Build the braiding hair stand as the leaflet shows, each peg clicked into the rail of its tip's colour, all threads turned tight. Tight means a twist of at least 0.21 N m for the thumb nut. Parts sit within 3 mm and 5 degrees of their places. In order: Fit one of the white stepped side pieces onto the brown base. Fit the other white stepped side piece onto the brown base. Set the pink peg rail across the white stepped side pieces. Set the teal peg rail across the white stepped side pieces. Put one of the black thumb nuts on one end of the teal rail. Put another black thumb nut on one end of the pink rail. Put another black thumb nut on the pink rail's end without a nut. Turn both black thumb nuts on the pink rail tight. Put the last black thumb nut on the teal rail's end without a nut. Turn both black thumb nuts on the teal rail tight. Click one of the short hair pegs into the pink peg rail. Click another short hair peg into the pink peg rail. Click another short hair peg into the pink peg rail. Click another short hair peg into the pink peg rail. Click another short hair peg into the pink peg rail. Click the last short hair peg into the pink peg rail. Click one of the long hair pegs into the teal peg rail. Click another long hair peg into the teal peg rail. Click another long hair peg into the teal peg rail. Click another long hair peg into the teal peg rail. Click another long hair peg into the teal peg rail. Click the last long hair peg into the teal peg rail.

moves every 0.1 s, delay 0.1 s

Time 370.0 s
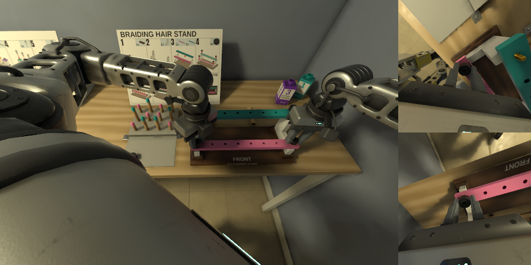C552 R577601319500600500402500519026e601537252 L499601318500600500586500551027e430545335 E537553

R500500500500536500500 L500500500500552500500
R500500500500536500500 L500500500500553500500
R500500500500535500500 L500500500500553501500e501495502
R500500500500535500500 L500500500500553501500
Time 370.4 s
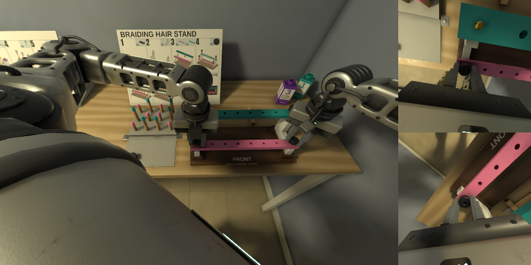C552 R577601319500600500425500566026e601537252 L499601318500600501597500476027e430543335 E537553

R500500500500536500500 L500500500500553501500
R500500500500536500500 L500500500500553500500
R500500500500536500500 L500500500500553500500
R500500500500536500500 L500500500500553501500e502495502
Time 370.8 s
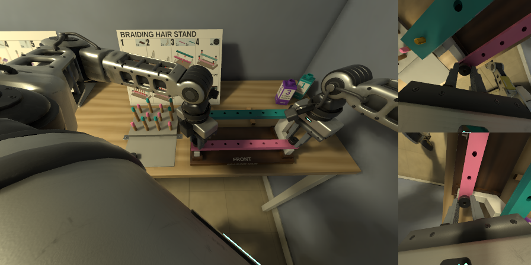C552 R577601319500600500469500595026e601538252 L500601318500600500552500414027e430542336 E537553

R500500500500534500500 L500500500500550501500
R500500500500526500500 L500500500500538500500
R500500500500517500500 L499500500500526500500
R500500500500512500500 L500500500500519501500
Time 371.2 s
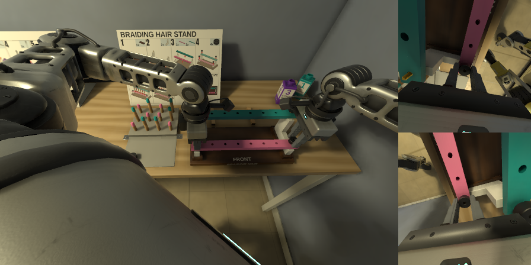C552 R577601319500600500508500600026e601538252 L499602318500600500496500400027e430541336 E537553

R500500500500511500500 L500500500500517501500
R500500500500512500500 L500500500500517500500
R500500500500512500500 L500500500500518500500
R500500500500512500500 L500500500500518500500
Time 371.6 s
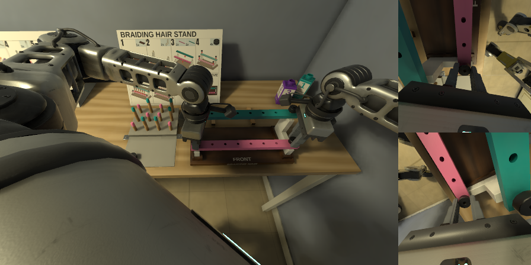C552 R577601319500600500525500597026e601539252 L499602318500600500471500404027e430541336 E537553

R500500500500512500500 L500500500500517500500
R500500500500512500500 L500500500500517500500
R500500500500511500500 L500500500500518500500
R500500500500511500500 L500500500500518500500
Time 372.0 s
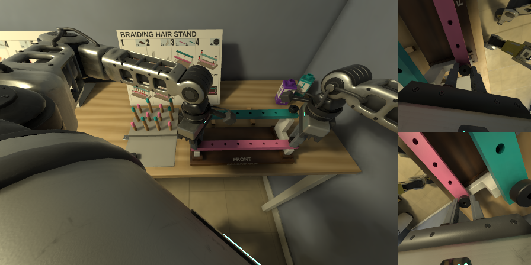C552 R577601319500600500542500591026e601539252 L499602318500600500447500415027e430540336 E537553

R500500500500512500500 L500499500500518500500e501496501
R500500500500512500500 L500499500500518500500
R500500500500498500500 L500500500500497500500
hold
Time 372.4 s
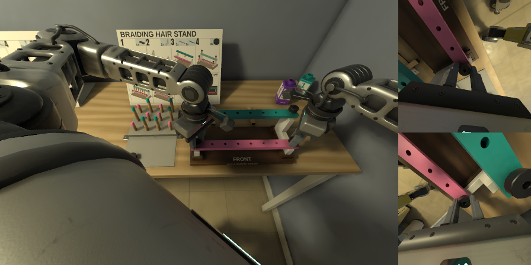C552 R577601319500600500551500586026e601539252 L499601318500600500435500424027e430540336 E537553

hold
hold
hold
R500500500500520500500
R500500500500542500500
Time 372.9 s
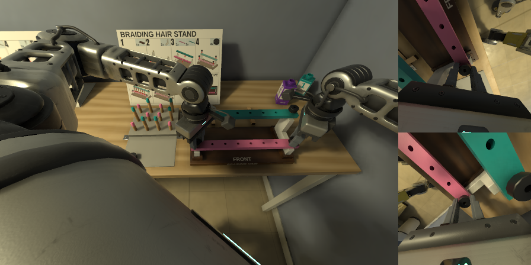C552 R577601319500600500565500576026e601539252 L499601318500600500438500421027e430540336 E537553

R500500500500550500500
R500500500500551500500
R500500500500551500500
R500500500500549500500
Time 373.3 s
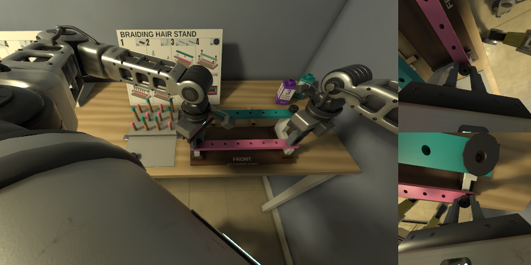C552 R577601319500600500598500520026e601540252 L499601318500600500438500421027e430540336 E537553

R500500500500537500500
R500500500500486500500 L500500500500500500500
hold
hold
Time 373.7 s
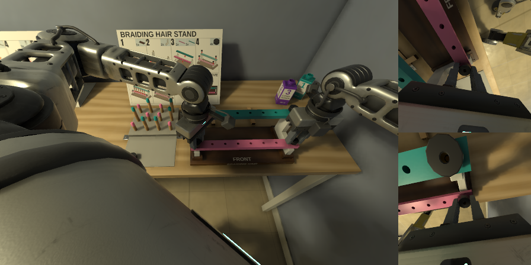C552 R577601319500600500599500514025e601540252 L499601318500600500438500421027e430540336 E537553

hold
hold
R500500500500510500500 L500500500500510500500
R500500500500520500500 L500500500500520500500
R500500500500525500500 L500500500500525500500
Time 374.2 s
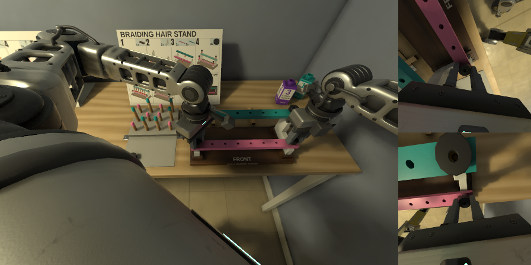C552 R577601319500600500600500506025e601540252 L499601318500600500432500427027e430540336 E537553

R500500500500524500500 L500500500500525500500
R500500500500516500500 L500500499500516500500
hold
R500500500500503500500 L500500499500503500500
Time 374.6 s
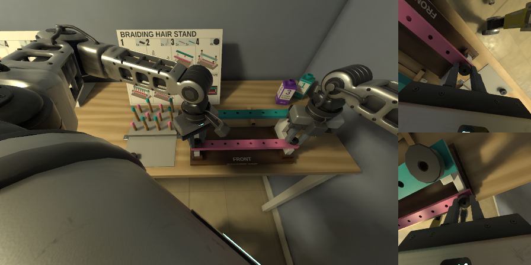C552 R577601319500600500598500481025e601541252 L499601318500600500415500447027e430539336 E537553

hold
hold
R500500500500502500517 L500500500500501500515
hold
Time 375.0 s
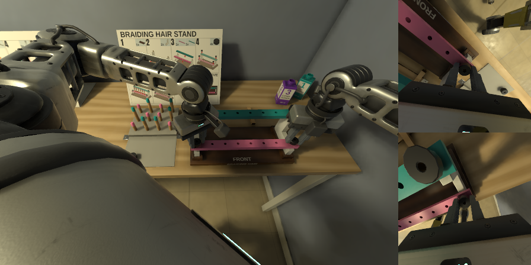C552 R577601319500600500598500480025e601541252 L499601318500600500415500448029e430539336 E537553

L500500500500501500500
hold
hold
hold
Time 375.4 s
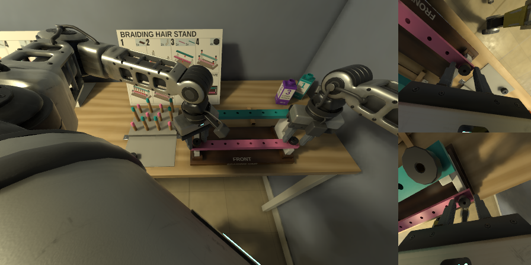C552 R577601319500600500598500479042e601541252 L499601318500600500414500449042e430539336 E537553

R500487500 L499489500500498500500
R500472500500499500500 L497480500500493500500
R500461501500497500500 L490483500500481500500
R500459502500491500500 L482493499500467500500
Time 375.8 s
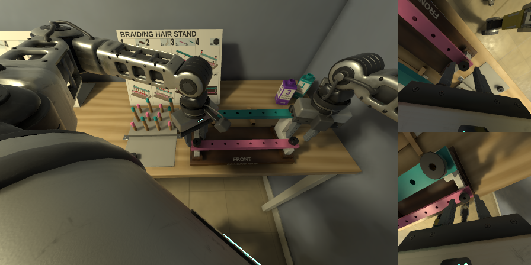C552 R577591320500600500598500480042e601536252 L497596318500600500422500438042e428537336 E537553

R499466506500476500500 L476502499500456500500
R499477509500461500500 L473507499500449500500
R500486511500452500500 L473510501500445500500
R500491512500447500500 L474511503500445500500
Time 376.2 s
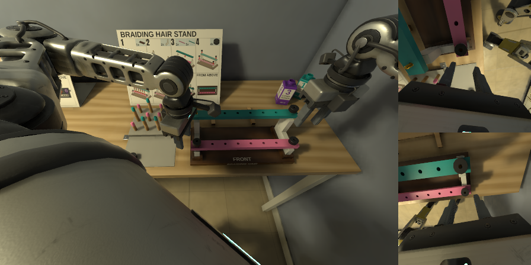C552 R577580323500600500595500531042e599530255 L487598318500600500483500401042e416536329 E537553

R500495512500444500500 L474511505500445500500
R500498512500443500500 L474510507500445500500
R500499513500444500500 L473510507500445500500
R500499513500444500500 L471510505500445500500
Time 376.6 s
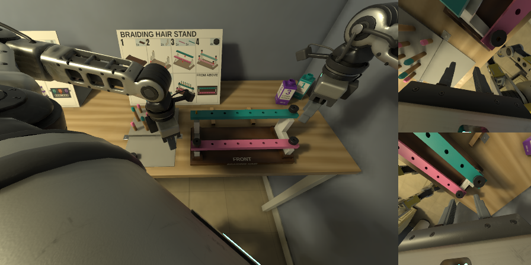C552 R577579328500600499542501591042e595528259 L475602320500600500561500420042e405532320 E537553

R500500513501443500500 L470510503499445500500
R500501513501443500500 L469510501500445500500
R500501512500444500500 L469511499500445500500e480487473
R500500512500444500500 L469510496500445500500
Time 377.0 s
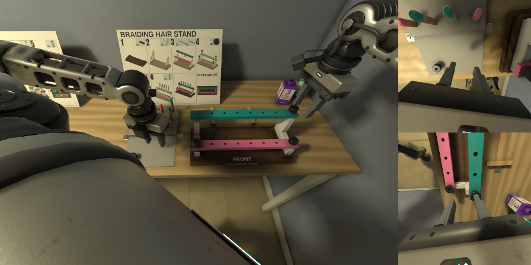C552 R577578334500600500460500592042e589527263 L462607321500600500600500490042e396525309 E537553

R500500512500444500500 L469510495500445500500
R500501512501446500500 L469510492500446500500
R500503510501456499500 L471510491500446500500e488489473
R500504507500469499500 L474510489500449500500
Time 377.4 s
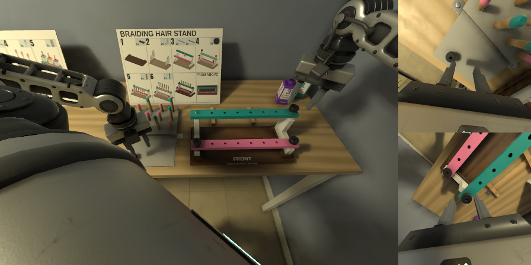C552 R577579339500600500408500540042e583527267 L449611318500600500575500566042e390519297 E537553

R500503503500484500500 L481509492500460500500
R500502501500495500500 L488508494500474500500
L495505497500487500500
hold
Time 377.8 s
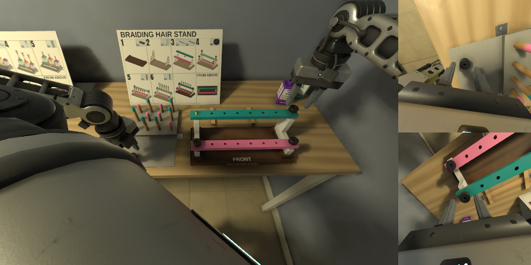C552 R577580340500600500403500526042e581527268 L443615315500600500541500591042e388518292 E537553

hold
hold
hold
R500506500 L500506501
R499511500 L500512502
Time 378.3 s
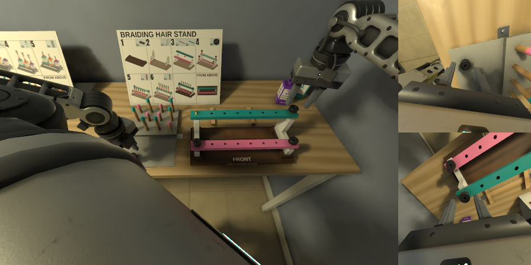C552 R577581340500600500403500526042e582528268 L443616315500600500541500591042e389518293 E537553

R499513500 L500513502
R500511500 L500511501
L500506500
R500502500500500500460 L500502500500500500460
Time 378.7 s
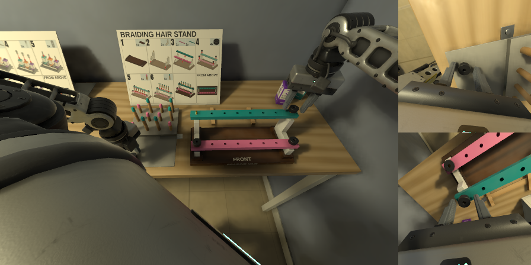C552 R577585339500600500403500526042e582530267 L443620316500600500541500591042e390520297 E537553

R500500500500500500460 L500500499500500500460
R500500500500500500470 L500500500500500500470
hold
L499500500
hold
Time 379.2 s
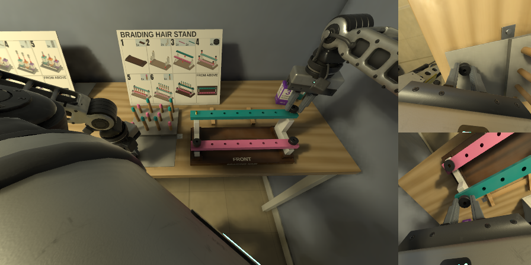C552 R577585340500600500403500526026e582530268 L443620316500600500541500591025e390520297 E537553

hold
hold
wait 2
L502487501
L505475503
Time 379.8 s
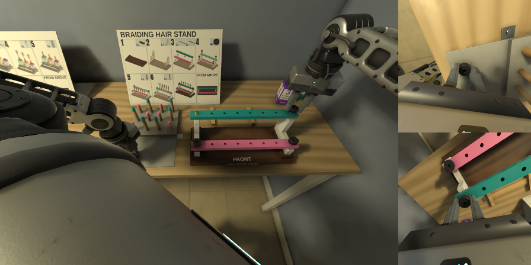C552 R577585339500600500403500526026e582530267 L443618316500600500541500591025e390519295 E537553

L516470510
L528470516
L538471517
L542473515
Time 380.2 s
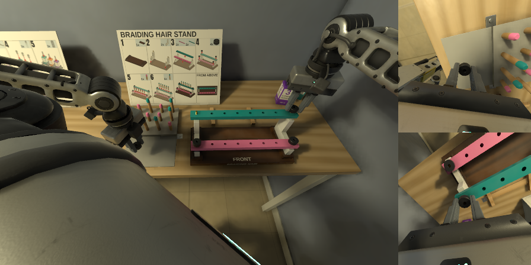C552 R577585339500600500404500526026e582530268 L454605321500600500541500591025e391521300 E537553

L544474514
L543475515
L543475516
L543474517
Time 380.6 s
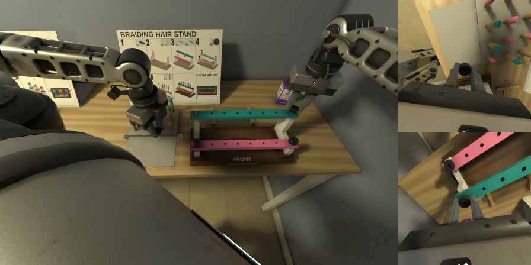C552 R577585339500600500404500526026e582530268 L472594327500600500541500591025e402529317 E537553

L543474517
L543475517e540503534
L542476516
L538477515
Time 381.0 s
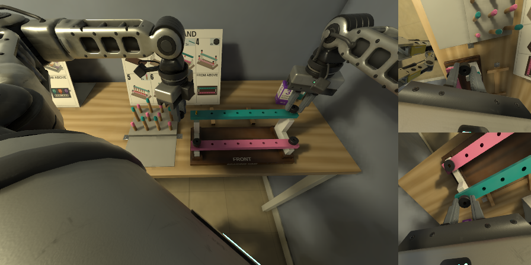C552 R577585339500600500404500526026e582530268 L491583335500600500541500591025e419530332 E537553

L528485511
L516494507
L507501503
L502504501
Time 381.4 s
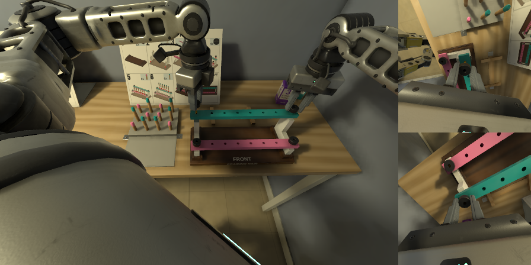C552 R577585339500600500404500526026e582530268 L499579338500600500541500591025e427530336 E537553

hold
hold
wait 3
L499501500
L499504500
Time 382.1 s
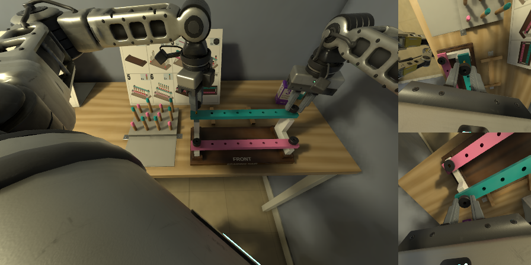C552 R577585340500600500404500526026e582530268 L499580338500600500541500591025e427531336 E537553

L500506500
L500506500
L500506500
L500506500
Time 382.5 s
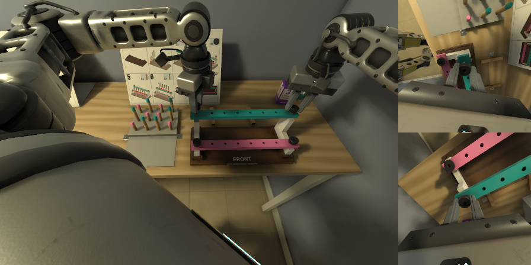C552 R577585340500600500404500526026e582530268 L499582338500600500541500591025e427532336 E537553

L500505500
L500505500
L500506500
L500506500
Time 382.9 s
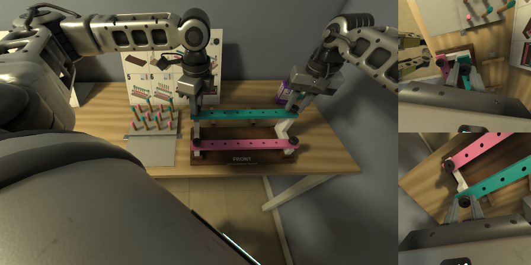C552 R577585340500600500404500526026e582530268 L499585338500600500541500591025e427532336 E537553

L500504500
hold
hold
R499501500
R499502500500503500500 L500502500500504500500
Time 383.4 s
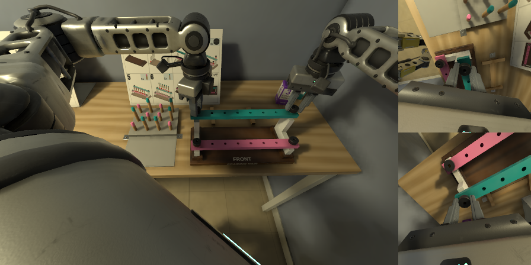C552 R577585340500600500404500526026e582530268 L499585338500600500541500591025e427533336 E537553

R499502500500522500500 L500502500500522500500
R500502500500543500500 L500502500500543500500
R500502500500553501500 L500502500500553500500
R499502500500555501500 L500502500500555500500e500498500
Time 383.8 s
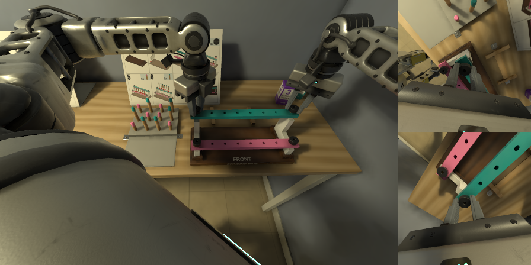C552 R577585340500600500429500570026e582530268 L499585338500600500581500559025e427533336 E537553

R499502500500555500500 L500501500500555500500
R499502500500555500500 L500501500500555500500
R500502500500555501500 L500501500501555500500
R500502500500555501500 L500501500501555500500
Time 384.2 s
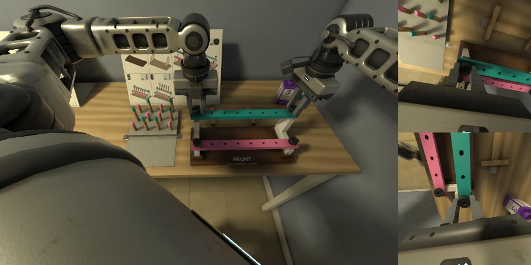C552 R577585340500600500502500600025e582530268 L499586338500600500598500482025e427533336 E537553

R500502500500555500500 L500501500500555500500e499497500
R500502500500555500500 L500501500500555500500
R500502500500556500500 L500501500500555500500
R499502500500556500500 L500501500500555500500
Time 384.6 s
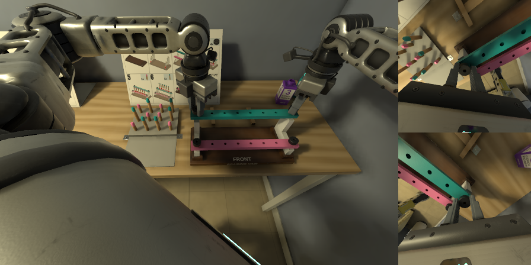C552 R577585340500600500574500568025e581530268 L499586338500600500555500416025e427532336 E537553

R500502500500555500500 L501501500500555500500
R500502500500555500500 L501501500500555500500
R500502500501555500500 L501501500501555500500e499498500
R499502500501555500500 L501501500501555500500
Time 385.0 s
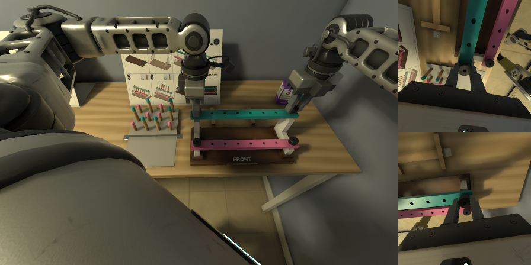C552 R577586339500600500600500494025e582531268 L499586338500600500477500403025e427532336 E537553

R499502500500556500500 L501501500500555500500
R499502500500556500500 L501501500500555500500
R500502500500555500500e500505499 L501501500501555500500
R500502500500555500500 L501501500501555500500e501497501
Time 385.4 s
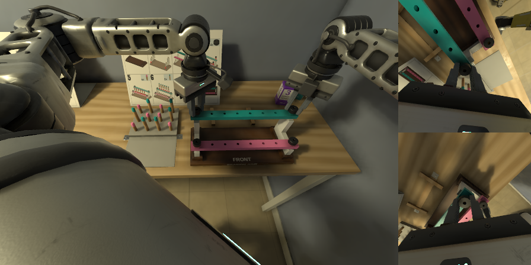C552 R577586340500600500564500423025e582531268 L499586338500600500414500450025e427533336 E537553

R500502500500555500500 L500501500500555500500
R499502500500555500500 L500501500500555500500
R499502500500555500500 L500501500500554500500
R500502500500555500500 L500501500500554500500
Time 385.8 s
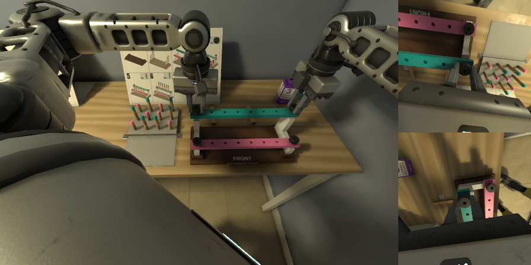C552 R577584340500600500489500401025e581531268 L499585338500600500404500528025e427531336 E537553

R500502500500555500500 L500501500500555500500e500497500
R500501500500556500500 L500501500500555500500
R500501500500556500500 L500501500500555500500
R500502500500551500513 L500501500500551500513
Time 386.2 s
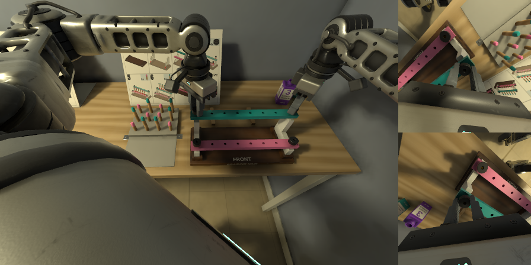C552 R577586340500600500420500441025e581532268 L499586338500600500454500589025e427531336 E537553

R500502500500534500500 L500502500500534500500
R500503500500512500500 L500502500500512500500
R500501500501482500500 L500501500500482500500
R500500500500458500500 L500500500500458500500
